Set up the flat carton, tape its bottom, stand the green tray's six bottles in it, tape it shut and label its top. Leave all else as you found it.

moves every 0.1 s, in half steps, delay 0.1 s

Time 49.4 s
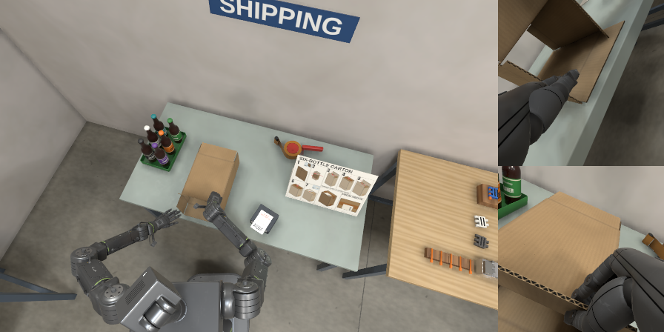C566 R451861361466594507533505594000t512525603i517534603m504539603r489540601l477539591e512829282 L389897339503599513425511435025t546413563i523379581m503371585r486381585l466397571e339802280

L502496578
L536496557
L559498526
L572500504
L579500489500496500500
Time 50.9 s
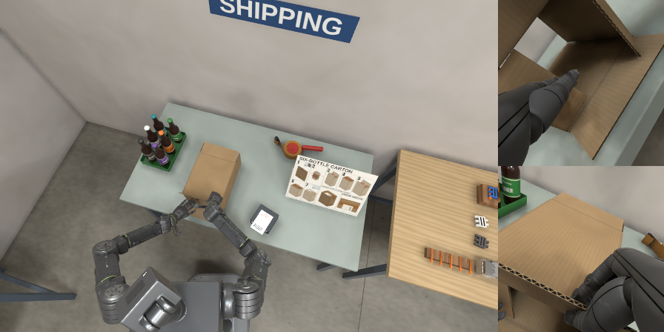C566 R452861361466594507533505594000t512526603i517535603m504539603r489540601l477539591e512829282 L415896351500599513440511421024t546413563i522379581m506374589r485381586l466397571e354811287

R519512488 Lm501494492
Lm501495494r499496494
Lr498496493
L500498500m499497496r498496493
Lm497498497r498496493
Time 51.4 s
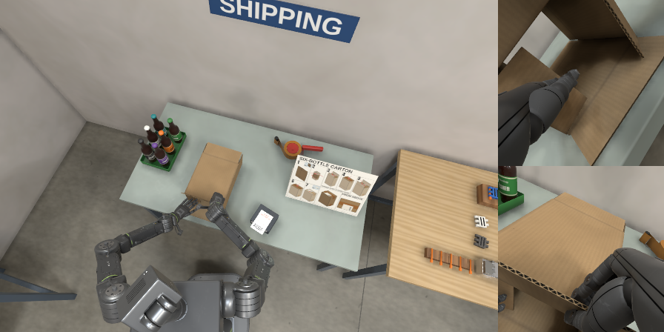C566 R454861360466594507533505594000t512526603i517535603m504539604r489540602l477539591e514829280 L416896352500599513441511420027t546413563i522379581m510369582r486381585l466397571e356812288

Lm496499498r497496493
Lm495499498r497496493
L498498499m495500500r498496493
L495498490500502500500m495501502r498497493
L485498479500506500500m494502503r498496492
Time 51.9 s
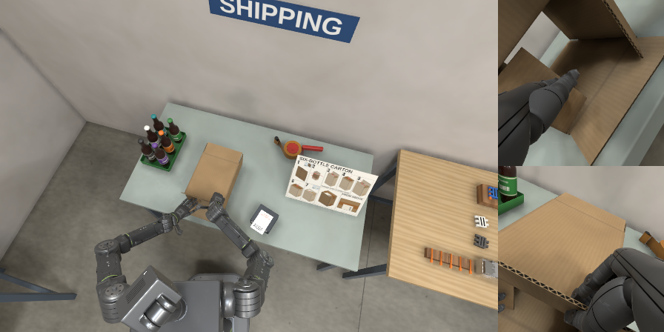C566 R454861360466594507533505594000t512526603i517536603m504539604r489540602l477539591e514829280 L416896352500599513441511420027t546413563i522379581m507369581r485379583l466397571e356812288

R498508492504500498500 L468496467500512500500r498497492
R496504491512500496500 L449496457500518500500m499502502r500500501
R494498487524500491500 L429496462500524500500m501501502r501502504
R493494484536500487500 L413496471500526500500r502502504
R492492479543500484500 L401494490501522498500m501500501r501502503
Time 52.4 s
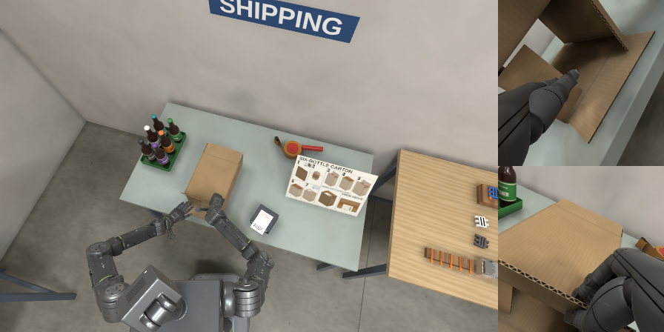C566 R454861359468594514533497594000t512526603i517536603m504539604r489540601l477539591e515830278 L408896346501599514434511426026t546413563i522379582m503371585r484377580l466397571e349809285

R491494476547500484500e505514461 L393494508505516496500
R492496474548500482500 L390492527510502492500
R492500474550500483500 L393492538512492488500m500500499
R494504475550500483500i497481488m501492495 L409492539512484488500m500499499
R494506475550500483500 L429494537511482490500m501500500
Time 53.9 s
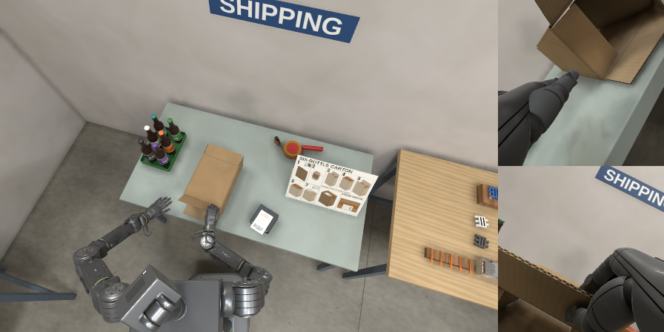C566 R451861353489568573524431568000t513527603i517537604m503538603r490538601l477539591e513836263 L380894353508597523436523427025t546413563i522379582m504371586r485379582l466397571e341804280

hold
hold
R504498498 L505498496
R505498496
L505496496
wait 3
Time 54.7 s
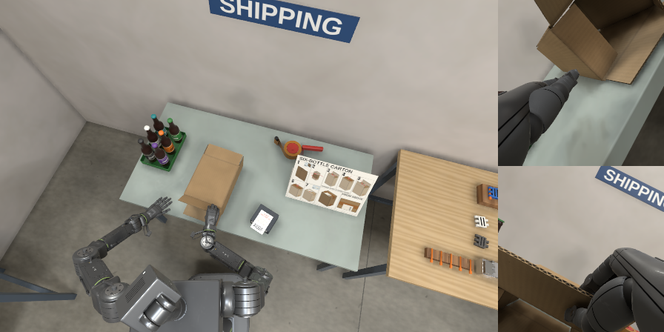C566 R452861352489568573524431568000t513527603i517537604m503538603r490538601l477539591e514836263 L381894353508597523436523427025t546413563i522379582m504371586r485379582l466397571e340804279

Rt503529486i497482489m501494496r500498499
Rt501512497i499493497m500498499r500499500
Rt500499500i500501500m500501500r500501500
Rt500499500l500502500
R503500499t500499499i500502501m500502500r500502500l500503500
Rt500500499i500503501m500503500r500503500l499503500
Rt500498499i500508501m500507500r500507500l499506500
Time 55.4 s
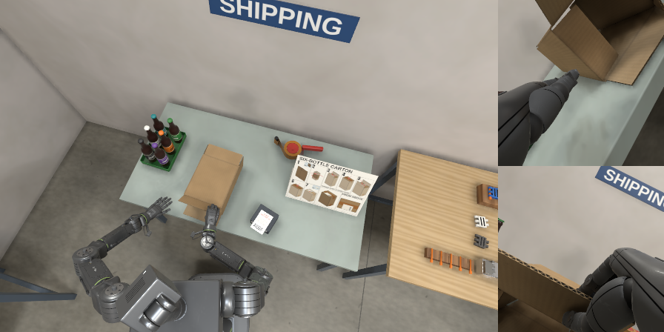C566 R452861352489568573524431568003t513523604i517538604m503540604r489540602l477541591e514836263 L381894353508597523436523427025t546413563i522379582m504371586r485379582l466397571e340804279

Rt500492500i500517502m500515501r500514501l499515501
Rt500485501i500524502m500518502r500516501l499519501
Rt500483501i500519501m500519502r500517501l500520501
Rt500488501i500517500m500516501r500517500l501515500
Rt500496500i500510499m500511500r500513500
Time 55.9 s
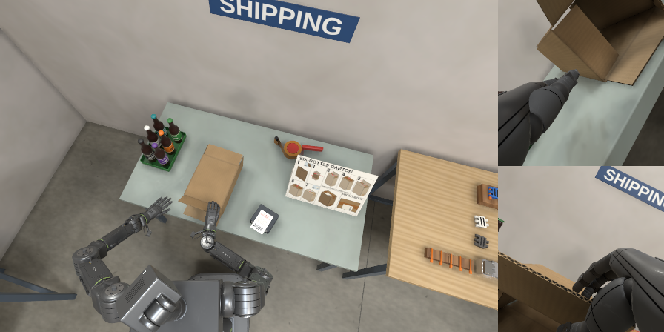C566 R452861352489568573524431568042t513507604i517562606m503562606r489560603l476564592e514836263 L381894353508597523436523427025t546413563i522379582m504371586r485379582l466397571e340804279

Rt500502500l501506499
Rt500504500
Rl500502500
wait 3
R501498498
R498492492
R494484482497500501500
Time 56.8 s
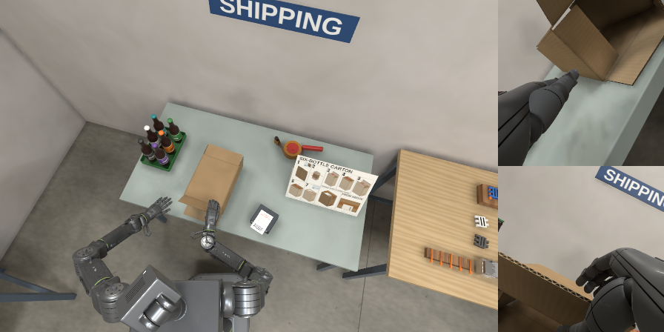C566 R452861352489568573524431568049t513509604i517570605m503570605r489570602l477572592e514836263 L381894353508597523436523427025t546413563i522379582m504371586r485379582l466397571e340804279

R491470472e505502491
R488456462493500503500e506502487
R485444458493500503500e504502486
R484434457493500503500e499502486
R487436464493500503500
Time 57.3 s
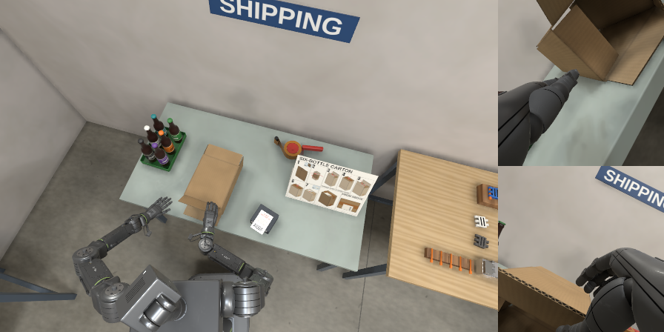C566 R450856348489570571524433570049t513509604i517570605m503570605r489570602l477572592e514836261 L381894353508597523436523427025t546413563i522379582m504371586r485379582l466397571e340804279

R490442470e490506482
R494460482496500502500e489506484
R499476490
hold
hold
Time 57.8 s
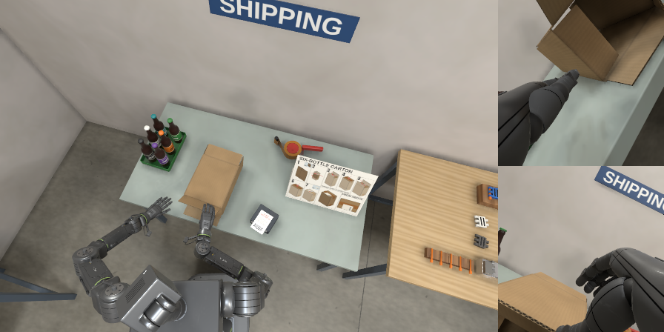C566 R447846343487572568525436572049t513509604i517570605m503570605r489570602l477572592e513837258 L381894353508597523436523427025t546413563i522379582m504371586r485379582l466397571e340804279

hold
hold
B502501498
B511505490
L501500498 B523511479
B536516467
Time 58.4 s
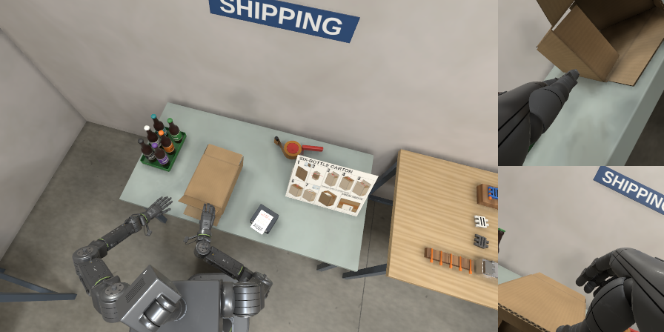C566 R448846343488572569526436572049t513509604i517570605m503570605r489570602l477572592e513837258 L381893354508597523436523427025t546413563i522379582m504371586r485379582l466397571e340804282

B546520459
B553523453
B555524451
B553523451
B548520456
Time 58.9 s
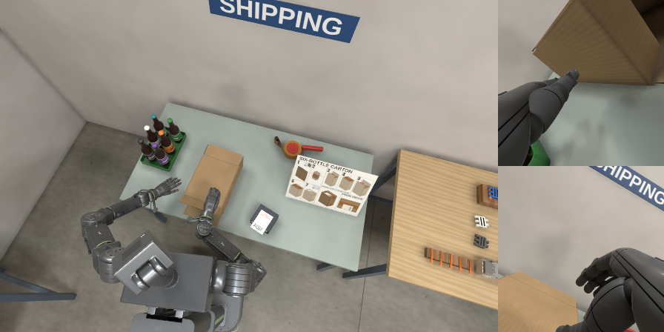C566 R454846363497572569535436568049t513509604i517570605m503570605r489570602l477572592e507837272 L389894383511597521427523436025t546413563i522379582m504371586r485379582l466397571e339804320

B539517464
B527512475
B514507487
hold
hold
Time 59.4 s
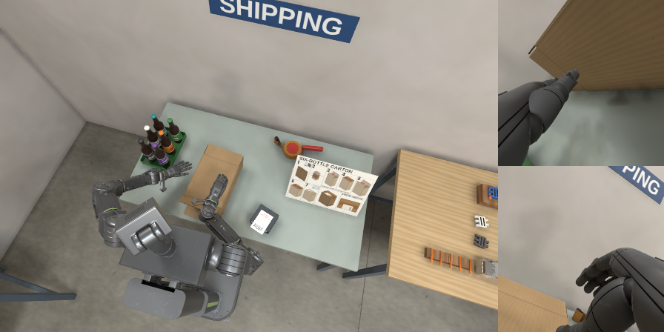C566 R463846382506572569544436563049t513509604i517570605m503570605r489570602l477572592e504837282 L401894410514597519419522446025t546413563i522379582m504371586r485379582l466397571e342804349

R500498496
hold
hold
hold
hold
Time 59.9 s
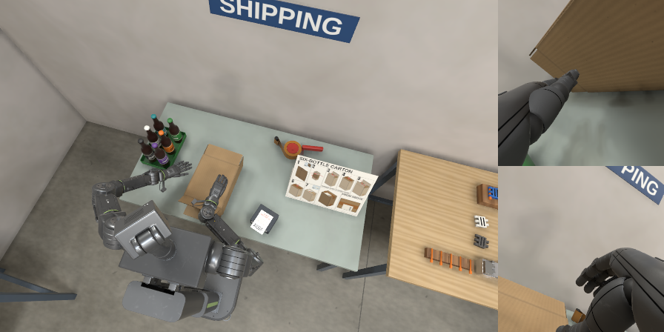C566 R463846382506572569544436563049t513509604i517570605m503570605r489570602l477572592e503837282 L401894409514597520419523446025t546413563i522379582m504371586r485379582l466397571e343804349

hold
hold
hold
hold
Rt501501500i500501500
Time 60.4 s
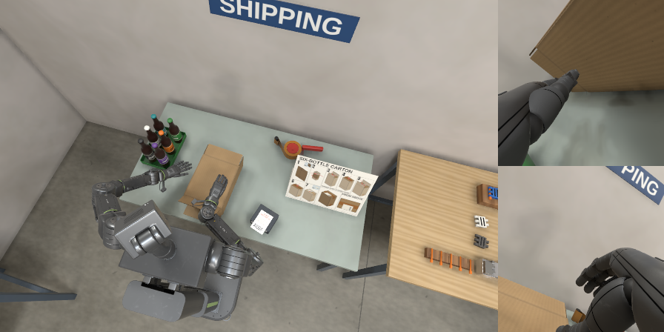C566 R463846381506572569544436563049t513509604i517570605m503570605r489570602l477572592e503837282 L401894409514597520419523446025t546413563i522379582m504371586r485379582l466397571e342804349

Rt517507501i501512499m500506501r500502500
Rt538528493i502526494m500518502r499512500l498504499
Rt544548479i504541483m500544492r498530495l495513495
Rt527560465i504538477m501547483r497537489l492522489
Rt495556463i503521485m501532484r497536482l492525483
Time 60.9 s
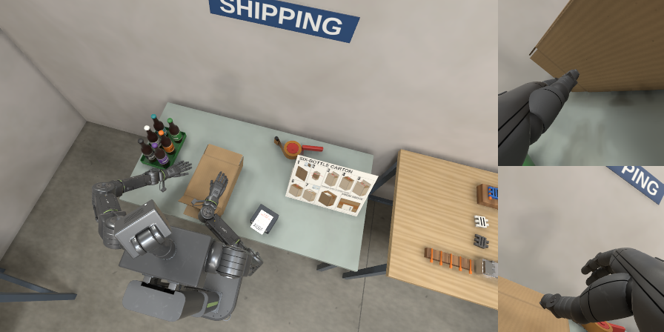C566 R463846382506572569544436563050t541523603i519589602m503583607r489578603l476574591e503837282 L401894409514597520419523446025t546413563i522379582m504371586r485379582l466397571e342804349

Rt485535476i501509492r498522484
Rt487514491i501504496m500507493
Rt494504498m500506494r500503496l499504495
R503498502501498498500i500502497
R511494513504496489500i500501498 L500496496499496497500
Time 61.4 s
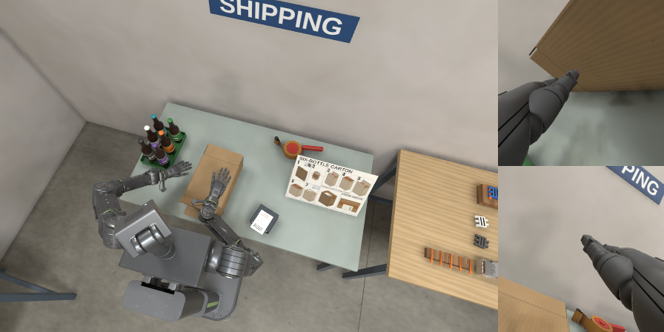C566 R463846382506572569544436563025t548586563i522620582m504627587r486619586l467602573e503837282 L401894409514597520419523446025t546413563i522379582m504371586r485379582l466397571e342804349

R521488531507490476500r499503496 L501492494497494493500
R532480552511484462500i500501499 L503488490495490490500
R541472564514480450500i500502498 L504486489491486488500
R546468567513476443500 L506484487490484485500
R548464564512476437500i500502498 L506484487489484484500
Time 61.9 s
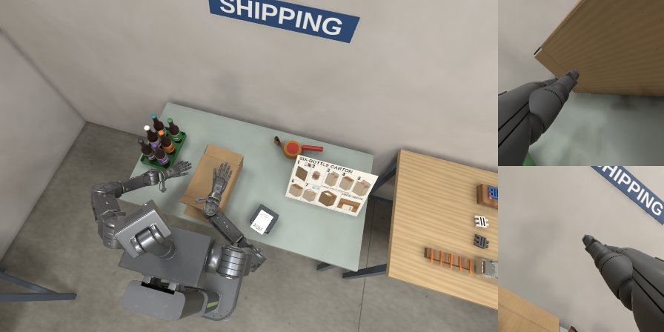C566 R466844388512567573528427562025t547587563i522620582m504629586r485619585l467603571e508835287 L401893408517597518422525442025t546413563i522379582m504371586r485379582l466397571e341804348

R546462556510476436500e568460550 L506482487489484484500
R544462547509476435500 L507482485489484484500
R542462539507476434500 L506482487489484484500
R541462529504478435500 L504484486490484482500
R539462521504478435500 L506484487490484482500
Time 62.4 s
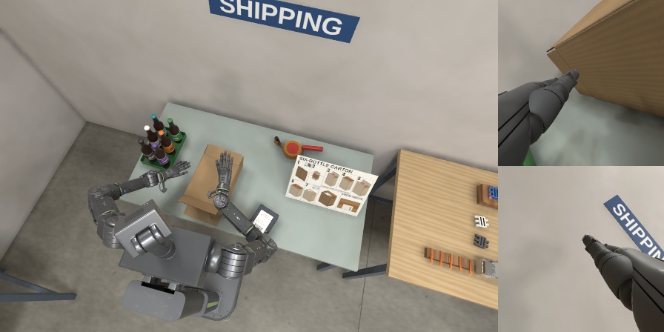C566 R474837399524555580490419558025t547587563i522621581m504629586r485619585l467603571e520828296 L403890406525596514431527433025t546413563i522379582m504371586r485379582l466397571e338805344

R537462515502480434500 L506484487490484482500
R535462507502480434500e567448517 L507484488488484481500
R534464502502482434500e564444513 L507484488490484482500
R533464496502482434500e564442510 L506484487490484482500
R531466491504482432500 L507484488490486482500
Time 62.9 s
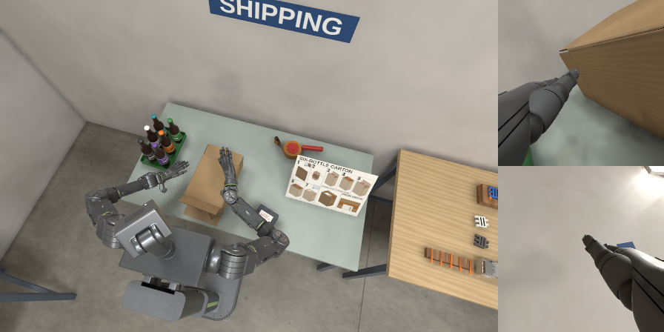C566 R482829403535538586445434552025t547587563i522621581m504629586r485619585l467603571e532819299 L404887404536593509443530423025t546413563i522379582m504371586r485379582l466397571e336806341

R528468484502484431500 L504484489490486482500
R528468480504484432500 L507484488488486481500
R527470474504486432500 L506484490490484482500
R525474471504486432500 L506484490490484482500
R524476468504486432500 L506484490490484482500
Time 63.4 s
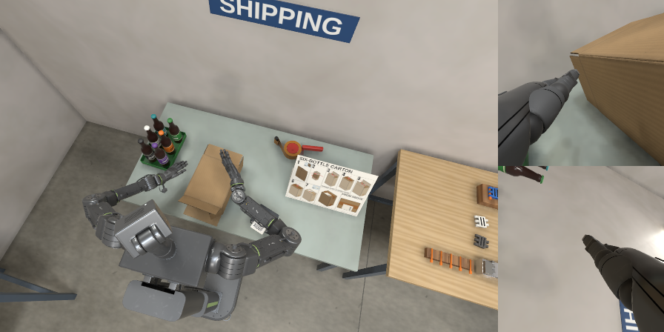C566 R488823401538519590417465543025t547587563i522621581m504629586r485619585l467603571e543808299 L405884402546589507454530416025t546413563i522379582m504371586r485379582l466397571e334808337

R522478467504486432500 L508484491490486482500
R520480463504486432500e542438488 L508486491490486482500
R519482460504488432500e538440488 L508486491491486480500
R519486457506488431500e534442486 L508486491491486480500
R517488456506488431500 L508486491491486480500
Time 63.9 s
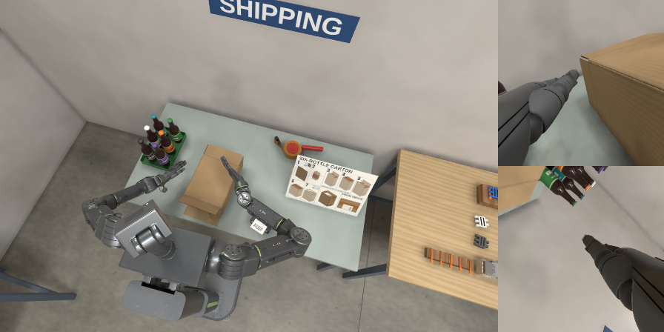C566 R491818395534500594406505534025t547587563i522621581m504629586r485619585l467603571e552797297 L407881401555583506467529410025t546413563i522379582m504371586r485379582l466397571e334810333

R515492455508488432500 L508488491491486480500
R513494454508488432500 L508488491491486480500
R511498455508488432500 L508488491492486479500
R509502454508488432500 L508488491492486479500
R506504455511488432500 L510488492492486479500
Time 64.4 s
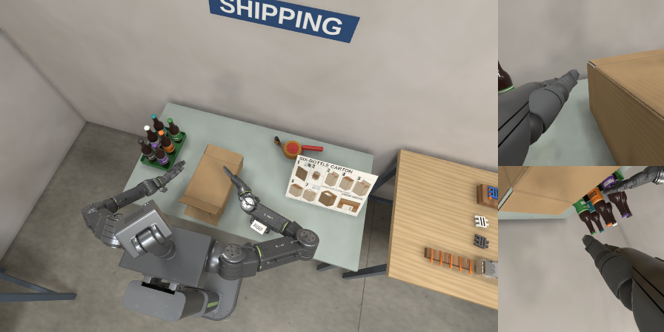C566 R494816387523482596415544528025t547587563i522621581m504629586r485619585l467603571e557788293 L409879399565576506479526406025t546413563i522379582m504371586r485379582l466397571e334812328

R505510454511488432500 L510490492492486479500
R502512454512488433500 L510492492492486479500
R502516454512488433500 L509492493492488479500
R501520456512488433500 L509494493492488479500
R500524458513488431500 L509496493495488478500
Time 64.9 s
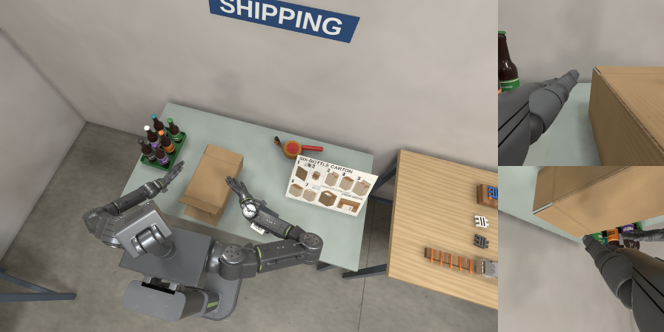C566 R494817379504469595440575527025t547587563i522621581m504629586r485619585l467603571e559784289 L411877398574566509491523403025t546413563i522379582m504371586r485379582l466397571e335816324

R496528460515488432500 L510498492495490478500
R493532461515488432500e500500500 L511500490496490476500
R492538463514488434500e499502506 L511500490494492475500
R490542466517488433500e495512509 L512504488494492475500
R488546469517488433500e493518512 L510506487494494475500
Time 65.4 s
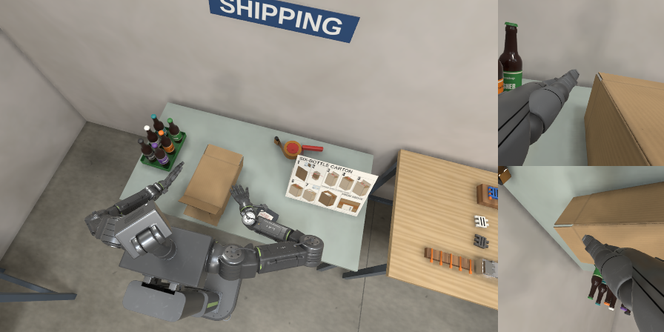C566 R493822372483463591472591531025t547587563i522621581m504629586r485619585l467603571e560784287 L413876397582556511500520402025t546413563i522379582m504371586r485379582l466397571e337818322

R485550470519488434500 L510508487494494475500
R483554474519488434500 L511510486494496475500
R480560474519488434500 L509510485494498475500
R478564478520488435500 L510512483494500475500
R476570481523488435500 L509514482494502475500
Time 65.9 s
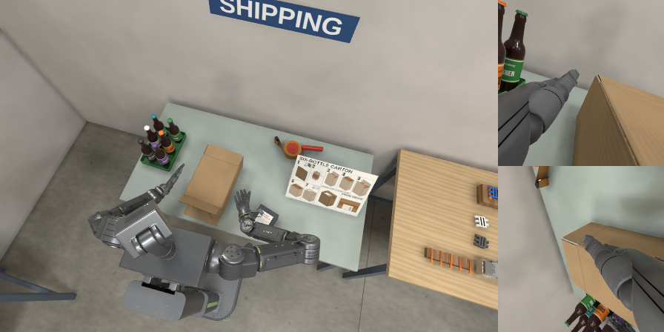C566 R490833366458466584514589543025t547587563i522621581m504629586r485619585l467603571e558788290 L416877395590541513507515401025t546413563i522379582m504371586r485379582l466397571e339820322

R474576485523490435500 L509518482494504475500
R471580487525490436500 L507518481494504475500
R468584490525490436500e456556541 L508520479494506475500
R466590494526490437500e451560543 L506520478494506475500
R464594497528490438500 L506520478494508475500
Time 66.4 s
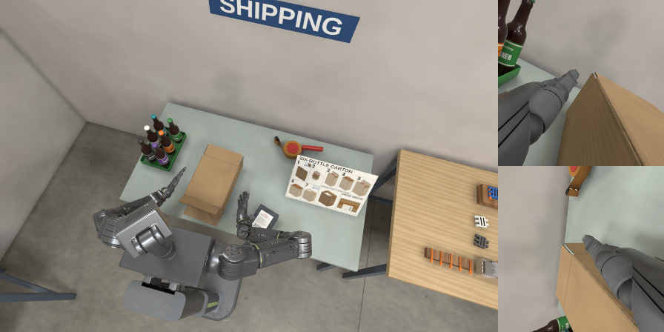C566 R485846363441475576542571556025t547587563i522621581m504629586r485619585l467603571e552798295 L417880392595528510508511401025t546413563i522379582m503371586r485379582l466397571e342822325

R460600501528488438500e435576526 L506520478493510477500
R457606505530490439500e426582518 L506520478492510479500
R455612508532490440500e415590505 L506520475492512479500
R456618511533490441500e402592504 L506520475492512479500
R455616513533490445500e393588499 L504520477492512479500
